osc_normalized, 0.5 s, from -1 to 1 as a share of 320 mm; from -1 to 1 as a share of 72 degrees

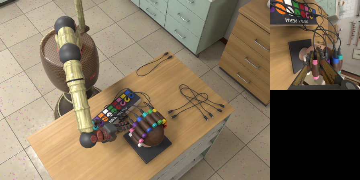R 691 -268 1035, 22 80 -56, 15 54 83, 12. Base. Camera 1103 -831 2437, -30 46 -83, 82 58 2

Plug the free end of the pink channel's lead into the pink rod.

[0.000, 0.000, 0.000, 0.000, 0.003, 0.000, 0.59, 0.000, 0.000, 0.000]
